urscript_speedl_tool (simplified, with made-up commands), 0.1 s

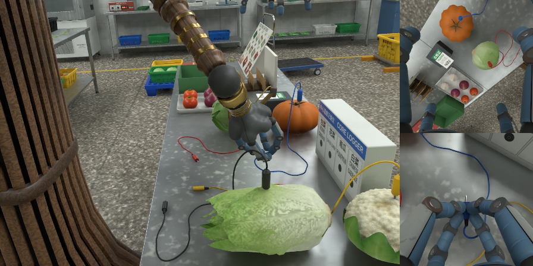R 171 484 933, 44 85 28, -15 38 -91, 13, tips 0 -15 177, 14 0 176, 3 18 177, -17 -3 177. L 253 115 1286, 0 100 0, -5 0 -100, 195, tips 0 110 179, 110 0 179, 0 -110 179, -110 0 179. Camera 571, -2 41 91, 100 5 0

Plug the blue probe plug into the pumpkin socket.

right: speedl(in_tool([0.108, 0.076, 0.024, -0.35, 0.37, 0.81]), a=5)
right: rq_move(243)
right: set_thumb([0.000, 0.000, 0.000])
right: set_index([0.000, 0.000, 0.000])
right: set_middle([0.000, 0.000, 0.000])
right: set_ring([0.000, 0.000, 0.000])
left: speedl(in_tool([0.000, 0.000, 0.000, 0.00, 0.00, 0.00]), a=5)
left: rq_move(0)
left: set_thumb([0.000, 0.000, 0.000])
left: set_index([0.000, 0.000, 0.000])
left: set_middle([0.000, 0.000, 0.000])
left: set_ring([0.000, 0.000, 0.000])
